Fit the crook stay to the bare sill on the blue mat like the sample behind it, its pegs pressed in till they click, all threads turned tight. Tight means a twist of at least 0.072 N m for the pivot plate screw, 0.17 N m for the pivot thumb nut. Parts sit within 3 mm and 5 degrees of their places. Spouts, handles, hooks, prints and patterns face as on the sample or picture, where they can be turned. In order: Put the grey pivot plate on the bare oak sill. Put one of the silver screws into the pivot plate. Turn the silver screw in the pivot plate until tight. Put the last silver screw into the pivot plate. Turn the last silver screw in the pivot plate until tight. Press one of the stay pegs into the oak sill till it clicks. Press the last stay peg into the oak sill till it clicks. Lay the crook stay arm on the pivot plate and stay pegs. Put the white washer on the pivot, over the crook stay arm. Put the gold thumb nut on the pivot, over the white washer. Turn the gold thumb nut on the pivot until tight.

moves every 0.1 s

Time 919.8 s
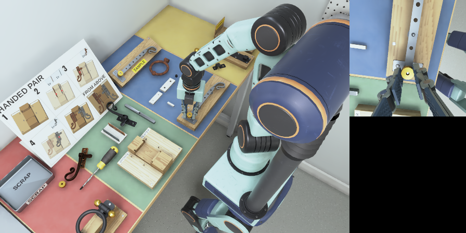C557 R512744416500600500595500469022e555608379

R500500500500557500500e500500501
R500500500500557499500
R500500500500558499500
R500500500500558499500
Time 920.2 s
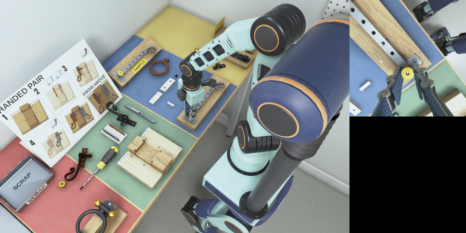C557 R512744416500600500539500408022e555607378

R500500500500552499500
R500500500500537499500
R500500500500522500500
R500500500500510500500
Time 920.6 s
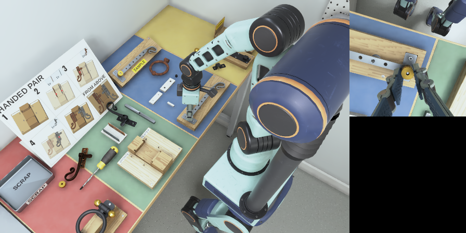C557 R512744417500600500491500400022e554607378

hold
hold
R500500500500500500510
R500500500500500500509
